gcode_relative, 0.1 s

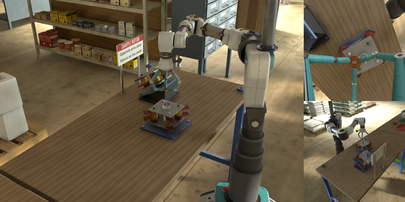R 449 -86 171, 0 0 -100, -13 99 0, 30, tips 0 -20 165, 19 12 166, -18 10 166. Base. Camera 217 1489 988, 17 -86 -48, -98 -18 -1

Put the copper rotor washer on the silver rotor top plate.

G91 G1 X-2.0 Y6.4 Z-5.1 A0.0 B0.0 C0.0 S14.7
